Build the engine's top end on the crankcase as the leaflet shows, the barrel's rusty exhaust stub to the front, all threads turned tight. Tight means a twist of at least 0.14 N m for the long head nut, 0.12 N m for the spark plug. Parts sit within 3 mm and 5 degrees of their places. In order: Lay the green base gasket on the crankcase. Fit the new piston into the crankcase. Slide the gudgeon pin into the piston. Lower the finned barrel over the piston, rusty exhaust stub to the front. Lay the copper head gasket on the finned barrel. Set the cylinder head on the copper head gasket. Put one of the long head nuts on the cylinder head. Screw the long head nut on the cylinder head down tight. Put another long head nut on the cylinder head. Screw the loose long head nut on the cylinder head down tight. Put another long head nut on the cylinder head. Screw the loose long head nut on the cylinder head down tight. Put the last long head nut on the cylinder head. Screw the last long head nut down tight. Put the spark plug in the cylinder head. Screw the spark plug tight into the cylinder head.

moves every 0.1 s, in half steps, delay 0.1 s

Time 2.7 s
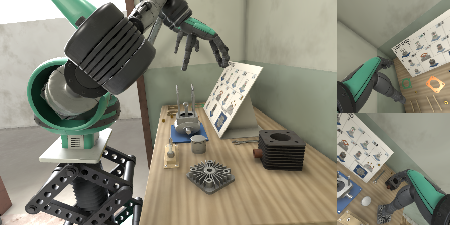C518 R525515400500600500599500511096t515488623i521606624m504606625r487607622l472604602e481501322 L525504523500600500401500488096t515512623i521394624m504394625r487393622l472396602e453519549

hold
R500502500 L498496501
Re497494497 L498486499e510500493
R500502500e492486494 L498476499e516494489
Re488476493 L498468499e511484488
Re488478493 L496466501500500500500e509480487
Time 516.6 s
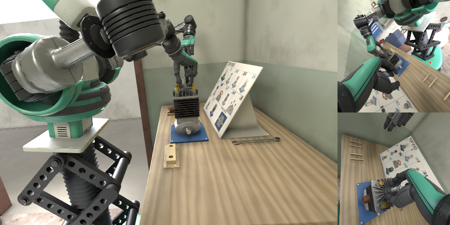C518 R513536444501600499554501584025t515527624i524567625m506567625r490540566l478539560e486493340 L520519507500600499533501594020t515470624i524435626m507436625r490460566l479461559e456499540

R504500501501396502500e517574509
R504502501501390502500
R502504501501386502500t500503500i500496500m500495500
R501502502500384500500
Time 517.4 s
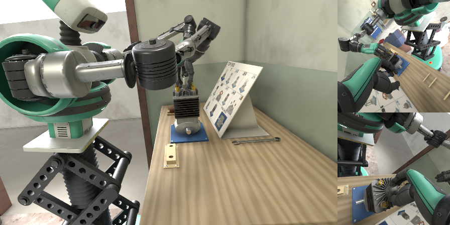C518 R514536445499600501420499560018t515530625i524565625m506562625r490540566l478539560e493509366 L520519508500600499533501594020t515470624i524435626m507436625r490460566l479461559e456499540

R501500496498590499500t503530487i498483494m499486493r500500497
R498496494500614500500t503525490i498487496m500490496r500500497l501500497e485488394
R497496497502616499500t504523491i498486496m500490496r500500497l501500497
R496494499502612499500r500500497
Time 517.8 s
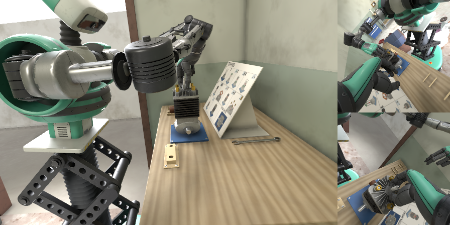C518 R514536444500600499470501595012t514534623i524563625m506559624r490540563l479539557e491508352 L520519507499600499533501594020t515470624i524435626m507436625r490460566l479461559e456499540

R496494499502610499500t504517494i498489497m499492497r500500497l500500498
R496494499500608500500t503513496i499492498m499495498r500500497l500500498e481434470
R494494502500606500500t503508498i499494498m500497499l500500498
R495492504499608498500t503505499i499496499m501499500r500501497l500501498
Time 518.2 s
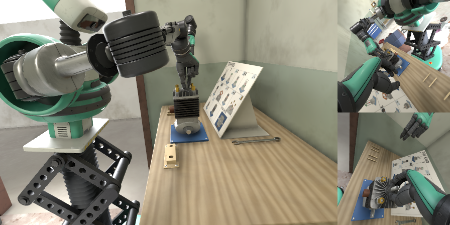C518 R514536443499600499555501584013t514532624i524562626m506559625r490540559l479540553e486495340 L520519507499600499533501594020t515470624i524435626m507436625r490460566l479461559e456499540

R495492504501610498500t503503500i499497499m501500500
R497492505501612498500t503502499r499502500e502442570
R497494505499616498500t503502499i500498499m500500499l500500501e503446593
R497494505498618499500t502501499r500501502l500500502
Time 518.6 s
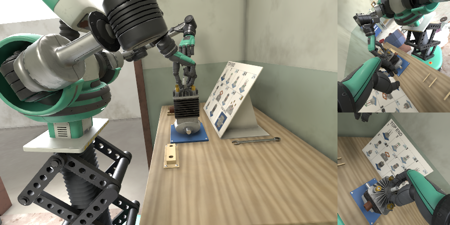C518 R514536443499600501596501529016t514530624i523562625m507560625r490541558l479540552e487487348 L520519507499600499533501594020t515470624i524435626m507436625r490460566l479461559e456499540

R498494507498616501500t503505499m500499499r500500502l500500502e498474613
R499496504498616501500t503510498i499496499m499496498e490476612
R501498502498616499500t503516495i499493498m499490496r500500499l501500500
R500498500498618499500t502519493i498491497m499487494r500501498l500501498e488508600
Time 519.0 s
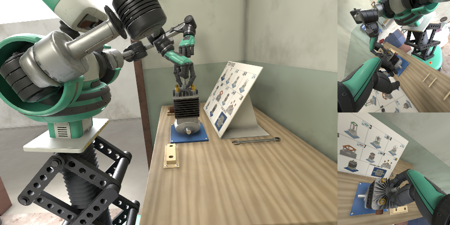C518 R514535444499600501585501448015t517532624i523561625m506562625r490542560l478540554e486481370 L520519507500600499533501594020t515470624i524435626m507436625r490460566l479461559e456499540

R498498501498606499500t501513496i499494498m500491496e483506582
R498498501498564499500t500503499i500499499m500498499r500500501l500500501
R498498501500524500500t499498500i500501500m500501500
Rt499498500i500502500m500502500
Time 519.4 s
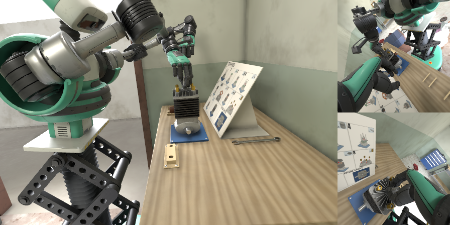C518 R514535444500600500540500409015t517532624i524561625m506563625r490542559l478541554e484482386 L520519507499600499533501594020t515470624i524435626m507436625r490460566l479461559e456499540

Rt500497500i500502500m500502500
Rt500497500i500503500m500503500
hold
Rt500499500
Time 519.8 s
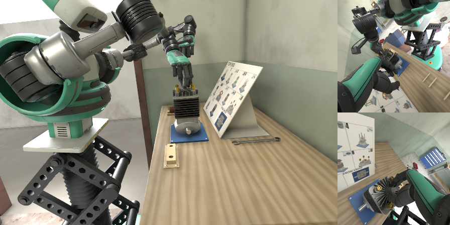C518 R514535445500600500540500408022t517528624i524565625m506566625r490542560l478541554e484482386 L520519507500600499533501594020t515470624i524435626m507436625r490460566l479461559e456499540

Rt499499500i500501500m500501500r500499502l500499501
R500498500t499499501i500502501r500498503l501498503
Rt499498501r500498503
Rr500499503l501499502
Rt499499500l500500502
Rr500500502
hold
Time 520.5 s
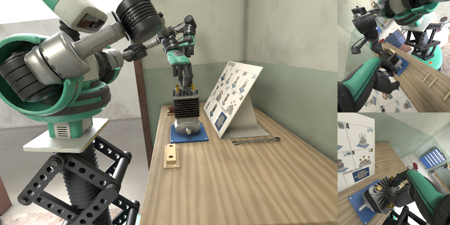C518 R514535445500600500540500408026t515526624i524567626m506567625r490540565l479539559e484482386 L520519507500600499533501594020t515470624i524435626m507436625r490460566l479461559e456499540

R500500500500488500500l500500501
R499500498500448500500e501480468
R499500498499408498500r500501501
R499498496499390498500
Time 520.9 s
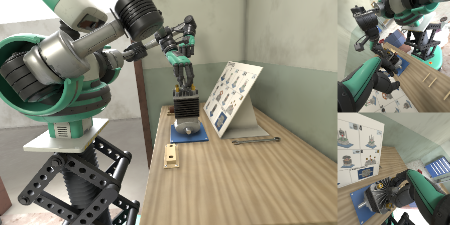C518 R514536445500600500569500428026t515526624i524567626m506567625r490540566l478539559e484479380 L520519507499600499533501594020t515470624i524435626m507436625r490460566l479461559e456499540

R499498496500386500500e506488402
R499498496500384500500
R499498498502384499500
R499500498502386499500e501532391
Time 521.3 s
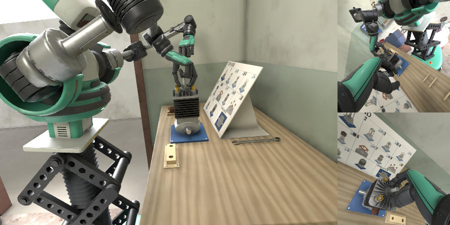C518 R513535444500600500600500503026t515526624i524567626m506567625r490541566l478539560e485479358 L520519507500600499533501594020t515470624i524435626m507436625r490460566l479461559e456499540

R501502498500386500500
R501500498500390500500
R501502498502394499500
R502500499502398501500e503554460
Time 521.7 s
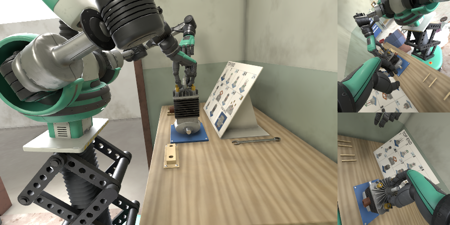C518 R513536444501600499567500574026t515526624i524567626m506567625r490541566l478539560e485489341 L520519507500600499533501594020t515470624i524435626m507436625r490460566l479461559e456499540

R504502499501400502500
R504502501501396502500e520580513
R504502501501390502500i500498500
R502504501501386502500t500505500i500494500m500495500
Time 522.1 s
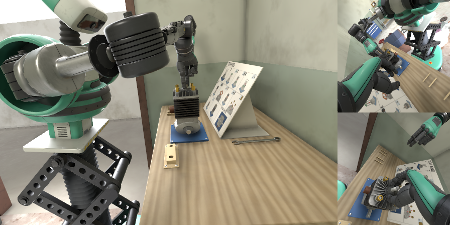C518 R514536444500600499498501600026t515526624i524567626m506567625r490541566l478539560e489504343 L520519507500600499533501594020t515470624i524435626m507436625r490460566l479461559e456499540

R501502502500384500500
R499502502500384500500t500505500i500498499
R499500502500386500500t500503499i499496498m500499499r500500499
R498500501500442500500t501510497i499493498m500497498r500500497l501501498e503492558
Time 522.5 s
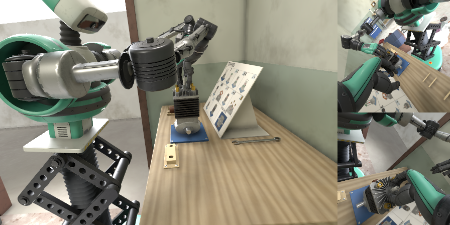C518 R514536444500600500432500573018t515530625i524564626m506563625r490541566l478539560e492509357 L520519507500600499533501594020t515470624i524435626m507436625r490460566l479461559e456499540

R500500500499532498500t501517494i499490497m500493497
R501498496499594498500t502522492i499489497m500492497r500500497l501501497
R498496494500614500500i498489496m500494497r500500497e486490398
R499496496500614500500t504521493i498487496m500493497l500500498
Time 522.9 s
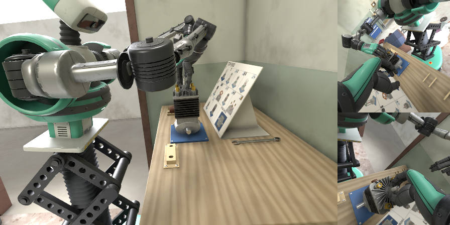C518 R514537444500600500453500588013t514533623i524562625m506560624r490541563l479540557e492509356 L520519507500600499533501594020t515470624i524435626m507436625r490460566l479461559e456499540

R498496499502612499500t504518494i497487496r500500497l500500498e475454424
R498494501502610499500t504515495i498489497m500494498l500500498
R496494501502608499500t504513496i498491498m499496499r500500497l500501498
R496494501502606499500t503508497i499493498m500498499l500501498
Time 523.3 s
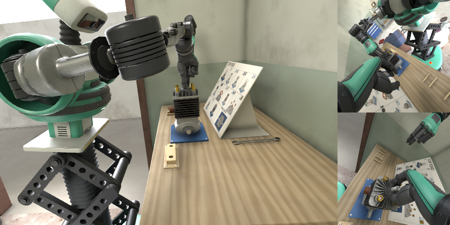C518 R514537444500600500540500592013t514533624i524562626m506560624r490541559l479540554e487497340 L520519507500600499533501594020t515470624i524435626m507436625r490460566l479461559e456499540

R497494503500608500500t504506498i498495498m500499499r500501497l500501498
R497494503500610500500t504503500i499496499m500500499l500501498e500438556
R497492505500612500500t504504499r499502499l500500499
R497492505498616501500t504509497i499494498m500498499e503450595
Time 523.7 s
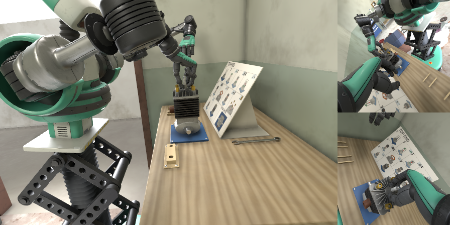C518 R514536444499600501589500546015t514531624i524562626m506561624r490541557l478541552e486488345 L520519507499600499533501594020t515470624i524435626m507436625r490460566l479461559e456499540

R499494504498618501500t504511497m500497499e500458611
R499496504498616499500t503512497i499494498m500496499l500501500
R499496504498616499500t504515496i499492498m500494499r500501499e490480614
R499498504498616501500t504516495
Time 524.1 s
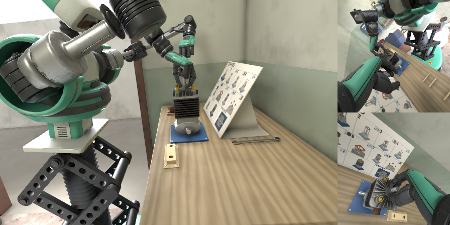C518 R513536444500600501594500465015t514531624i524561625m506560624r490543557l478542551e486481365 L520519507500600499533501594020t515470624i524435626m507436625r490460566l479461559e456499540

R501498504498618501500t505514496m500495498e487508602
R501498504499604502500t503509498i499495499m500497499e486512586
R501498504498562501500t501502500i500499500m500499500
Rt500499500i500501500m500501500
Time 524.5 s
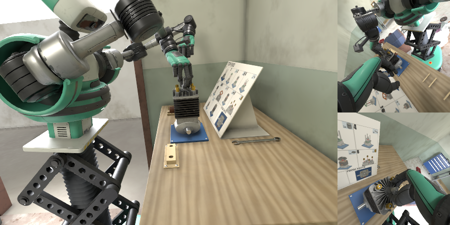C518 R513536444500600500543500410015t514531624i524561626m506561625r490543556l478542551e484481384 L520519507500600499533501594020t515470624i524435626m507436625r490460566l479461559e456499540

Rt501498500
Rt501498500i500502500m500502500
Rt501498500i500503500m500502500
Rt500497500i500504500m500503500
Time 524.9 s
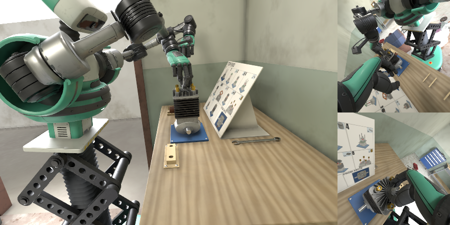C518 R514536444501600500540500408020t514528624i525563626m506563625r490543556l478542551e483481387 L520519507500600499533501594020t515470624i524435626m507436625r490460566l479461559e456499540

Rm500503499
hold
Rt501500500i500502500m500501500r500499502l500499501
Rr500497504l500498503
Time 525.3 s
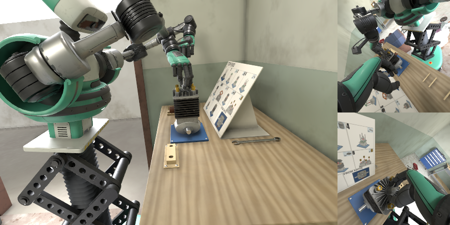C518 R514536445501600500540500408025t514526624i525567626m506566624r490543556l478542551e483481387 L520519507500600499533501594020t515470624i524435626m507436625r490460566l479461559e456499540

Ri499501499m500501501r500499503l501498505
Rr500499506
Rl500500503
Rr500499505l500500502
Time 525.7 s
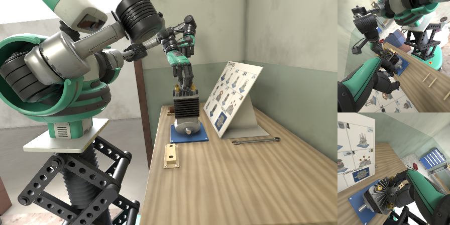C518 R514536444500600500540500409026t515526624i524568625m506567625r490541563l478540557e483481387 L520519507500600499533501594020t515470624i524435626m507436625r490460566l479461559e456499540

Rr500500502l500500502
Rr500500502
R500498500500486500500
R499500498500444500500
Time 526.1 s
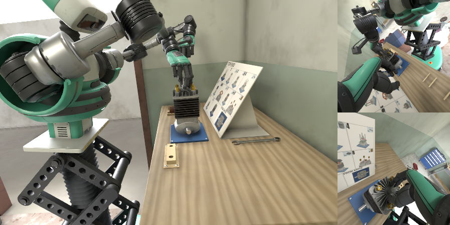C518 R514536445500600500541500409026t515526624i524568625m506567625r490541566l478540558e483481387 L520519507500600499533501594020t515470624i524435626m507436625r490460566l479461559e456499540

R499498498500406500500l501499501e506476429
R499498496500388500500
R499498496500386500500e506488400
R499498498500386500500
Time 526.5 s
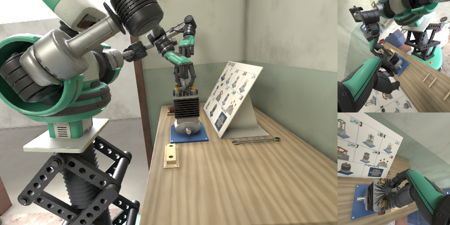C518 R514536444500600500589500454026t515526624i524568625m506567625r490540566l479539559e485478374 L520519507500600499533501594020t515470624i524435626m507436625r490460566l479461559e456499540

R499498498502384499500
R499500498502384499500e499530392
R501500498500386500500
R501500498500390500500
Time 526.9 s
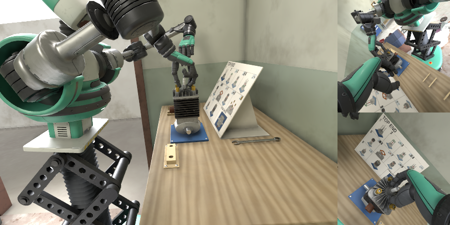C518 R513536444500600499589500545026t515526624i524568625m506567625r490540566l479539559e485483348 L520519507500600499533501594020t515470624i524435626m507436625r490460566l479461559e456499540

R501502498502394499500
R504502499502398501500
R504502499501400502500
R504502501501396502500e519574513
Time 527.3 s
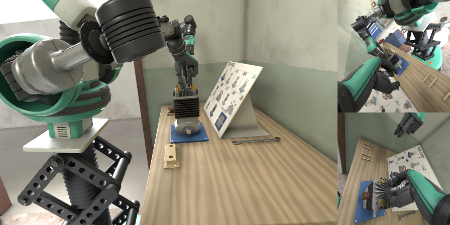C518 R513536444500600499535501594026t515526624i524568625m506567625r490540566l479539559e486496340 L520519507500600499533501594020t515470624i524435626m507436625r490460566l479461559e456499540

R502504501500390500500t500501500m500499500
R502504501500386500500t500505500i500496500m500495500
R501502502500384500500
R499500502500384500500t500504500i500496500m500496500
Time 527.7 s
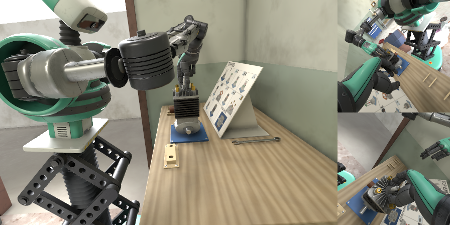C518 R514536444500600500465500594021t515529624i524566625m506564625r490540566l479539559e490506347 L520519507500600499533501594020t515470624i524435626m507436625r490460566l479461559e456499540

R499502502500386500500t500501500i500500501m500499500
R498500501500450500500t501510497i499496499m500496498r500500498l500500499
R499500498498540501500t502520493i499490497m500491496r500500497l500500497e498496459
R500498494499598498500t502523491i499489496m500491496l501500497
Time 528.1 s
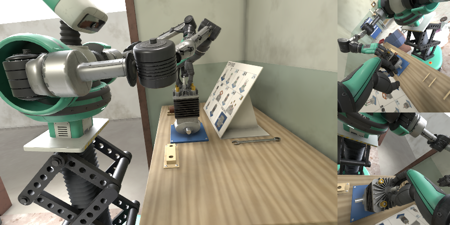C518 R514537445500600500430500571013t515533624i523563625m506559623r490540565l479539558e492509361 L520520508499600499533501594020t515470624i524435626m507436625r490460566l479461559e456499540

R498496494500614500500t503520493m500494498r500500497l501501497
R497494497502616499500t504517494r500500497e476470405
R496494499502614499500t505515495l501501498
R496494499502610499500t505514496i498491498r500500497l500500498
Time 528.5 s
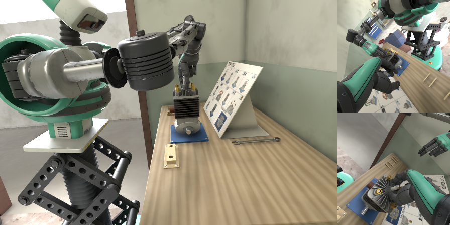C518 R514537444500600499504501600012t513534623i524563625m506559624r490540561l479540555e488503342 L520519507500600499533501594020t515470624i524435626m507436625r490460566l479461559e456499540

R494492502502606499500t505512496i498493498m499495498l500500498
R495492504502606499500t505509497i498494498m500497499r500501497l500500498e489434505
R495492504502610499500t505507498i499496499m500498500r500501497l500501498e493432527
R495492506499612498500t505506499m500499500e499434552
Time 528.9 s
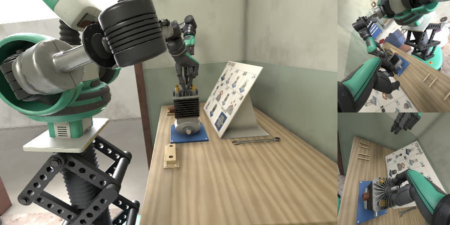C518 R514537443499600500573501569013t514533624i524563625m506559624r490541558l479540552e486491342 L520519507499600499533501594020t515470624i524435626m507436625r490460566l479461559e456499540

R495492506499614498500r500501498l500501499e504444582
R498492507499616498500m500499499l500501499e503450599
R500494506499616498500t503505498i499497499m500499499r499502500e499460609
R500494506499616498500t503504499i499498500r499501501l500500501
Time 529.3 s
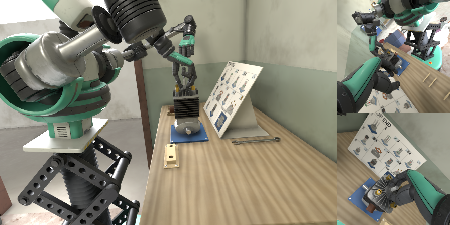C518 R513536443499600500600501504014t515532624i524563625m506560625r490542556l478542551e486483354 L520519507500600499533501594020t515470624i524435626m507436625r490460566l479461559e456499540

R500496506499616498500i500499499m501500500r500500502l501499502e491484609
R502498506498616499500t504508498i500497499m500498499
R501498504498618499500t504509498m500497499r500500499e486508600
R501500504499600498500t502505499i500498500m500498499r500500499l500500499e486510579
